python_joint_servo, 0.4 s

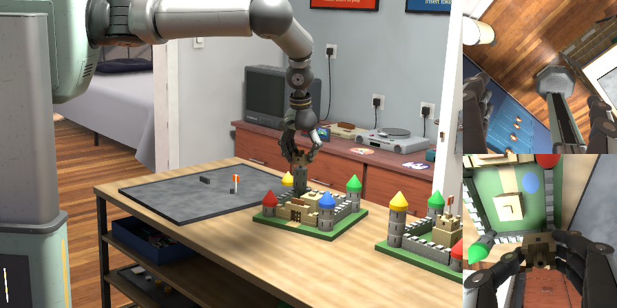R joints 74 108 -92 101 -63 -1 22, 300 -662 166, 14 -6 -99, 49 87 2, 34, tips 0 -27 144, 23 24 147, 0 25 147, -23 24 146. L joints 143 38 -130 107 -75 36 -120, 499 252 424, 0 0 -100, 0 -100 0, 126, tips 0 76 145, 23 -74 147, 0 -74 147, -23 -74 147. Torso joints 856. Base. Camera -1348 -641 613, 96 10 -26, 11 -99 1
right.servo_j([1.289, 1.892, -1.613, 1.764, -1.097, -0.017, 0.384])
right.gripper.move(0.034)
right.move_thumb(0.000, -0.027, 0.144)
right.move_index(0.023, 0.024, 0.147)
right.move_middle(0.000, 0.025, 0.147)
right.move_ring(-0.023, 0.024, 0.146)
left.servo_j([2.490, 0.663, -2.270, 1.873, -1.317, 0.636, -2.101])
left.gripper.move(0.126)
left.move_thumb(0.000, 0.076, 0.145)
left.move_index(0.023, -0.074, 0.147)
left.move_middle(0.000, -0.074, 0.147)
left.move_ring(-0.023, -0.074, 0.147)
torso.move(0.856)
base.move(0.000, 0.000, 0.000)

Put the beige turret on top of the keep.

right.servo_j([1.283, 1.976, -1.747, 1.702, -0.963, 0.031, 0.245])
right.gripper.move(0.019)
right.move_thumb(0.000, -0.002, 0.135)
right.move_index(0.023, 0.010, 0.143)
right.move_middle(0.000, 0.009, 0.143)
right.move_ring(-0.023, 0.011, 0.143)
left.servo_j([2.488, 0.660, -2.271, 1.869, -1.316, 0.636, -2.103])
